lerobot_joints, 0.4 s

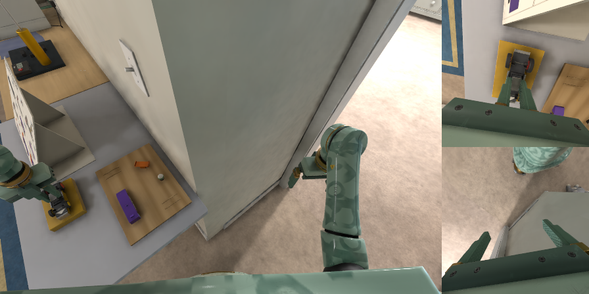R joints 11 -1 11 108 114 152 104, 382 -296 90, 0 0 -100, 0 100 0, 110. L joints 36 70 -57 81 96 -77 -114, 389 511 70, 0 0 -100, 58 -82 0, 17. Torso joints 393. Base. Camera 121 -3 660, 59 -3 -81, -5 -100 0
{"right_j1.pos": 11.3, "right_j2.pos": -1.2, "right_j3.pos": 11.1, "right_j4.pos": 108.1, "right_j5.pos": 113.7, "right_j6.pos": 152.2, "right_j7.pos": 104.4, "right_grip.pos": 100, "left_j1.pos": 35.7, "left_j2.pos": 69.6, "left_j3.pos": -56.6, "left_j4.pos": 81.5, "left_j5.pos": 96.4, "left_j6.pos": -76.5, "left_j7.pos": -113.7, "left_grip.pos": 15, "t1.pos": 392.6, "forward.pos": 0.0, "left.pos": 0.0, "turn_left.pos": 0.0}

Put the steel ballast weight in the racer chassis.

{"right_j1.pos": 11.3, "right_j2.pos": -1.2, "right_j3.pos": 11.0, "right_j4.pos": 108.0, "right_j5.pos": 113.6, "right_j6.pos": 152.2, "right_j7.pos": 104.4, "right_grip.pos": 100, "left_j1.pos": 34.8, "left_j2.pos": 69.0, "left_j3.pos": -56.8, "left_j4.pos": 81.0, "left_j5.pos": 95.3, "left_j6.pos": -74.8, "left_j7.pos": -114.2, "left_grip.pos": 7, "t1.pos": 392.5, "forward.pos": -0.1, "left.pos": -0.1, "turn_left.pos": 0.0}
